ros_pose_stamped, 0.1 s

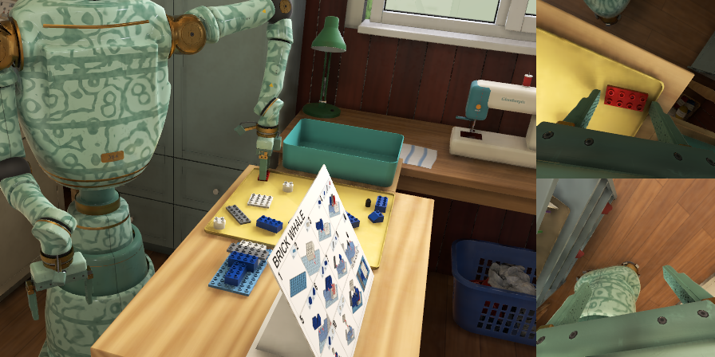R 358 -203 713, 0 0 -100, 0 -100 0, 110. L 128 489 827, 0 0 -100, -77 64 0, 76. Base. Camera 1485 -445 1579, -74 52 -43, 55 84 7
right_pose: {position: {x: 0.3578, y: -0.2032, z: 0.7132}, orientation: {x: 1.000, y: 0.000, z: 0.000, w: 0.000}}
right_gripper: {position: 0.1100}
left_pose: {position: {x: 0.1276, y: 0.4894, z: 0.8270}, orientation: {x: -0.424, y: 0.906, z: 0.001, w: 0.002}}
left_gripper: {position: 0.0757}
base: {forward: 0.0000, left: 0.0000, turn_left: 0.000}

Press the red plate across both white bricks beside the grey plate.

left_pose: {position: {x: 0.1315, y: 0.4871, z: 0.8236}, orientation: {x: -0.424, y: 0.906, z: 0.001, w: 0.003}}
base: {forward: -0.0001, left: 0.0000, turn_left: 0.000}
